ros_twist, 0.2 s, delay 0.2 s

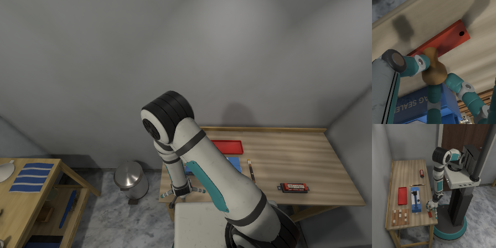R 335 199 56, 31 -1 -95, 95 9 30, 28, tips 0 -22 147, 111 -36 131, 13 18 147, -13 17 147, -113 -37 129. Base. Camera 17 187 1003, 62 -2 -78, -2 -100 0

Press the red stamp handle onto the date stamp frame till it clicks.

twist: {linear: {x: -0.001, y: 0.000, z: 0.024}, angular: {x: 0.00, y: 0.00, z: 0.00}}
gripper: {position: 0.010}
thumb: {thumb_x: 0.000, thumb_y: 0.015, thumb_z: -0.017}
index: {index_x: -0.018, index_y: 0.006, index_z: 0.016}
middle: {middle_x: -0.009, middle_y: -0.018, middle_z: -0.018}
ring: {ring_x: 0.009, ring_y: -0.013, ring_z: -0.014}
little: {little_x: 0.017, little_y: 0.004, little_z: 0.012}
cmd_vel: {linear: {x: 0.000, y: 0.000}, angular: {z: 0.00}}
